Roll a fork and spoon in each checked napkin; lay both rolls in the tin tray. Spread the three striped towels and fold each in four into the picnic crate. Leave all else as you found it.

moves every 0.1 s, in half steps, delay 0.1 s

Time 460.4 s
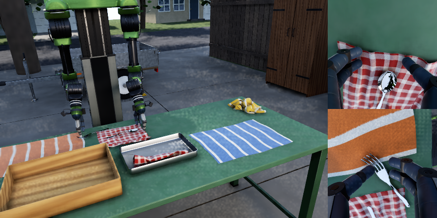C522 R371647564500600501481499598023t500479645i512519647m488519647e333607658 L456650581499600501544501410065t500542646i512459647m488459647e440606681

R542490511 L516478528503498501500t500496500i500504500m500504500
R547492513499494498500 L518478532t500498500i500502500m500503500
R548494515499494498500 L516478533503498501500t500496500i500503500
R543496514499494498500 L511480530t500499500i500502500m500503500
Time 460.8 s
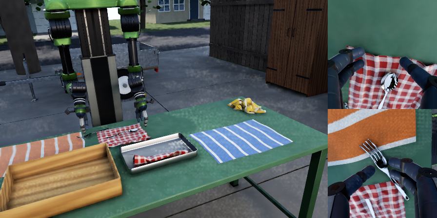C522 R377645565500600500479500598022t500479645i512519647m488519647e333607657 L458647585499600502545503411057t500537646i512463647m488463647e440607684

R540498511500494500500 L507482527503498501500t500496500i500503500
R537500510500494500500 L504484524504500501500t500498500i500503500m500503500
R535500509500494500500 L504484522t500497500
R533502510 L502484523504500501500i500503500m500503500
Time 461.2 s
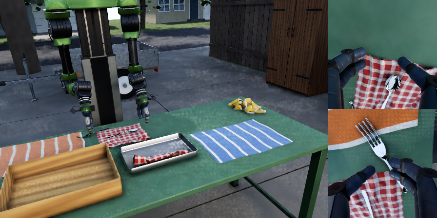C522 R384645567500600500476500597022t500479645i512519647m488519647e334607655 L460644590498600503546504411051t500534646i512466647m488466647e440607686

R529504509500494500500 L501486521t500497500
R522504509 L500490517503500501500t500499500i500502500m500502500
R515502505499496498500 L498492513503500501500
R508500504
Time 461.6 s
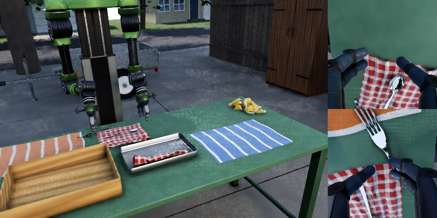C522 R389646568500600500473500596022t500479645i512519647m488519647e335607653 L460641593498600505546506411047t500532646i512468647m488468647e440607688

hold
R501500502
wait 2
R497500503500498500500i500501500m500501500
R493502505500496500500t500499500
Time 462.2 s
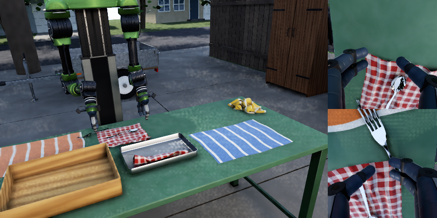C522 R391646569500600500472500596022t500479645i512519647m488519647e335607653 L460641594497600506546507411046t500532646i512469647m488468647e440607688

R487506507500494500500i500501500m500501500
R484508508500492500500i500502500m500502500
R482512509500492500500i500501500m500501500
R484512508500492500500
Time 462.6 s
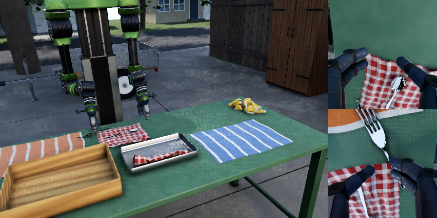C522 R389647569500600500469500595024t500479645i512520647m488520647e334607655 L460641594497600506546507411046t500532646i512469647m488468647e440607688

R486512507
R489512506500496500500
R491512505500496500500
R493512505
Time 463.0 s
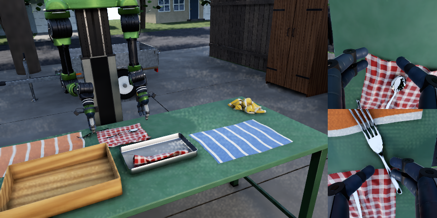C522 R387649570500600500466500594025t500478645i512521647m488521647e332607657 L460641594497600506546507411046t500532646i512469647m488468647e440607688

R495512504
R495512504501498502500
R496512501
R496512501
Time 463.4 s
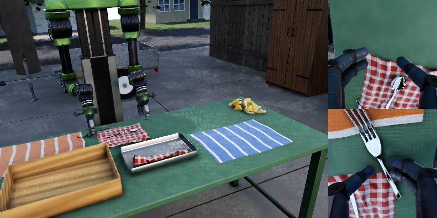C522 R386651571500600500465500594025t500478645i512521647m488521647e332606658 L460641594497600506546507411046t500532646i512469647m488468647e440607688

R498510501
R499508503502500499500
hold
hold
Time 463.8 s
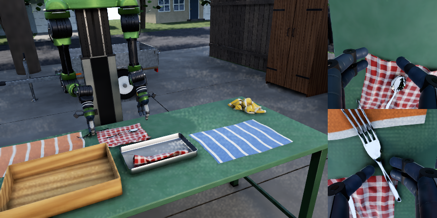C522 R385653571499600501464499593025t500478645i512521647m488521647e332606658 L460641594497600506546507411046t500532646i512469647m488468647e440607688

hold
Rt500503501i500496500m500495500
Rt500504501i500495500m500494500
Rt500504500i500495500
